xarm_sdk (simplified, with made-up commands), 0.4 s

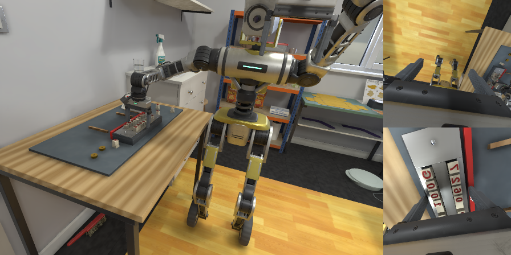R 222 -473 64, 0 -5 -100, 0 -100 5, 100. L 458 83 464, 0 0 -100, 0 -100 0, 110. Base. Camera 1000 20 491, -87 -24 -43, -31 95 9
right.set_servo_cartesian([222.0, -472.7, 64.1, 177.3, -0.1, 0.2])
right.set_gripper_position(770)
left.set_servo_cartesian([457.7, 83.2, 463.7, 180.0, 0.0, 0.0])
left.set_gripper_position(850)
base.move(0.0, 0.0, 0.0)

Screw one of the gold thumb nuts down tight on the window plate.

right.set_servo_cartesian([233.5, -474.1, 91.6, 180.0, 0.1, -0.6])
base.move(0.2, 0.0, 0.0)
